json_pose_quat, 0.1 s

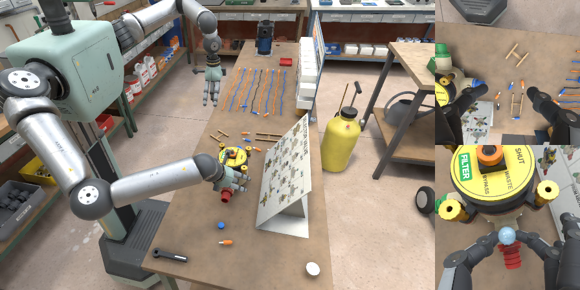R 578 -52 117, 9 57 -82, 99 -14 1, 19, tips 0 -19 144, 23 81 144, 0 17 146, -23 78 145. L 454 301 285, 0 0 -100, -1 100 0, 57, tips 0 38 145, 23 -103 129, 0 -36 147, -23 -103 129. Base. Camera 725 -681 857, -21 73 -65, 97 23 -5
{"right": {"position": [0.578, -0.052, 0.117], "rotation": [0.193, -0.719, -0.626, -0.232], "gripper": 0.019, "thumb": [0.000, -0.019, 0.144], "index": [0.023, 0.081, 0.144], "middle": [0.000, 0.017, 0.146], "ring": [-0.023, 0.078, 0.145]}, "left": {"position": [0.454, 0.301, 0.285], "rotation": [0.002, -0.003, 1.000, 0.001], "gripper": 0.057, "thumb": [0.000, 0.038, 0.145], "index": [0.023, -0.103, 0.129], "middle": [0.000, -0.036, 0.147], "ring": [-0.023, -0.103, 0.129]}, "base": [0.000, 0.000, 0.000]}

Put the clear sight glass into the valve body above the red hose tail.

{"right": {"position": [0.578, -0.051, 0.116], "rotation": [0.192, -0.719, -0.627, -0.230], "gripper": 0.004, "thumb": [0.000, -0.016, 0.144], "middle": [0.000, 0.013, 0.145], "ring": [-0.023, 0.079, 0.145]}, "left": {"position": [0.454, 0.302, 0.284], "ring": [-0.023, -0.102, 0.130]}}
